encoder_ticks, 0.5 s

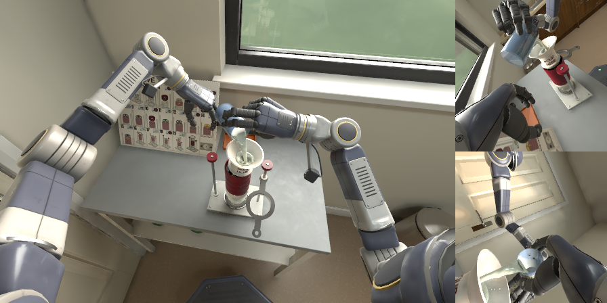R joints 59 34 -61 105 116 -61 -90, 457 -54 340, 49 76 -43, -24 59 77, 47, tips 16 14 124, 24 76 125, 6 77 126, -10 43 56, -22 42 51. L joints 12 79 -61 46 97 -92 -72, 570 28 243, 0 0 -100, 26 97 0, 44, tips 15 -18 124, 24 -77 125, 6 -76 125, -10 -40 66, -21 -39 59. Torso joints 608. Base. Head -5 52. Camera 110 -7 682, 62 -5 -79, -9 -100 0
2724,2435,1352,3237,3371,1348,1021,47,16,14,124,24,76,125,6,77,126,-10,43,56,-22,42,51,2183,2942,1358,2575,3148,1003,1226,44,15,-18,124,24,-77,125,6,-76,125,-10,-40,66,-21,-39,59,608,0,0,2048,1990,2635

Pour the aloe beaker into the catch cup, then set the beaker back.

2726,2341,1389,3226,3419,1282,816,32,16,37,120,23,70,124,5,61,121,-11,44,55,-22,42,51,2183,2942,1358,2574,3148,1003,1225,44,14,-18,124,24,-77,125,6,-77,125,-10,-40,66,-22,-40,59,608,0,0,2048,1990,2635
